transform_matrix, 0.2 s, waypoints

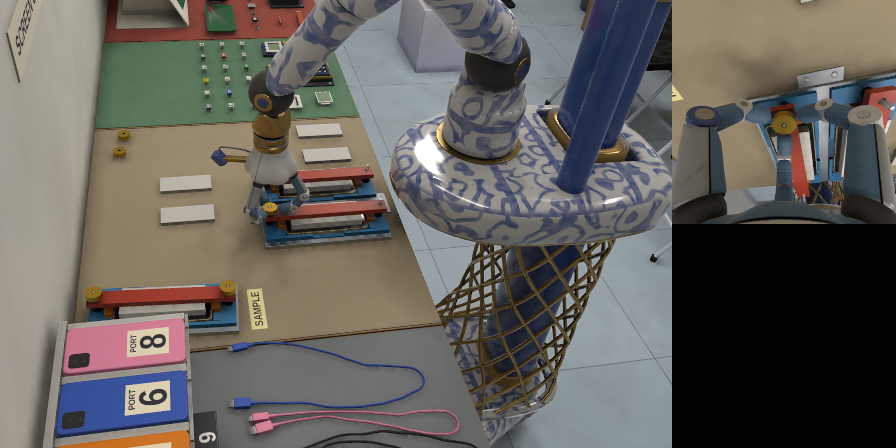R 461 45 48, 0 0 -100, -66 -75 0, 32, tips 0 -24 132, 21 12 133, -19 12 132. Base. Camera 584 1027 892, -19 -73 -66, -98 19 7
matrix: 0.749 -0.662 0.001 0.461 -0.662 -0.749 0.000 0.045 0.001 -0.001 -1.000 0.048; gripper: 0.032; thumb: 0.000 -0.024 0.132; index: 0.021 0.012 0.133; middle: -0.019 0.012 0.132
base: 0.000 0.000 0.000

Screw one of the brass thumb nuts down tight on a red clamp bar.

matrix: 0.975 -0.224 0.001 0.461 -0.224 -0.975 0.001 0.044 0.001 -0.001 -1.000 0.049; gripper: 0.034; thumb: 0.000 -0.025 0.132; index: 0.022 0.012 0.133; middle: -0.021 0.013 0.133
